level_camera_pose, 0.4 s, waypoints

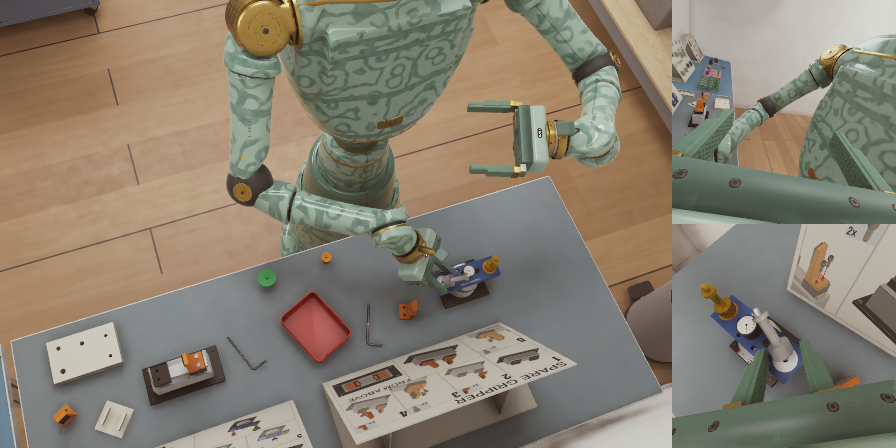R 302 1317 444, 65 72 -24, -34 -1 -94, 36. L 302 989 598, -100 7 4, 3 -9 100, 110. Base. Camera 2288, 5 92 39, 100 -5 0
R576829361565572476466499406036 L575747399400507504503491600110 B500500500

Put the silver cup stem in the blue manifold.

R576828361553583481466500406036
